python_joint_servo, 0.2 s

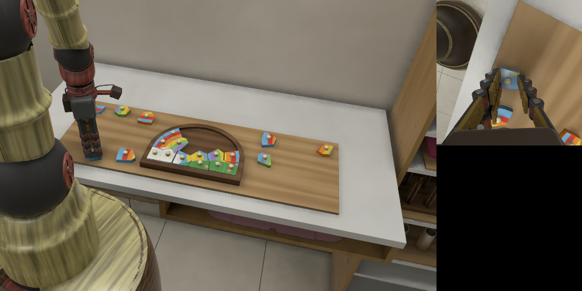R joints -31 6 45 108 0 21 -98, 386 212 43, -1 0 -100, 78 62 -1, 28. Torso joints 249. Base. Camera -235 -397 792, 69 28 -67, 42 -91 5
arm.servo_j([-0.536, 0.106, 0.778, 1.887, 0.001, 0.373, -1.710])
arm.gripper.move(0.028)
torso.move(0.249)
base.move(0.000, 0.000, 0.000)

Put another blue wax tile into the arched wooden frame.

arm.servo_j([-0.536, 0.105, 0.781, 1.890, 0.001, 0.367, -1.709])
arm.gripper.move(0.000)
